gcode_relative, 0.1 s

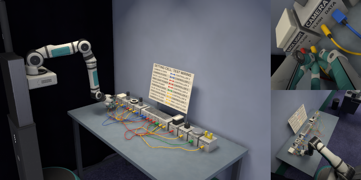R 664 -74 863, 79 18 -58, -61 23 -76, 5, tips 0 -9 146, 11 -3 146, 8 9 146, -7 9 146, -11 -3 146. Base. Camera -466 -1829 1748, 58 74 -34, 79 -62 0

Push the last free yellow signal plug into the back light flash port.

G91 G1 X2.7 Y0.5 Z-0.1 A-0.2 B-0.1 C0.2 S0.0
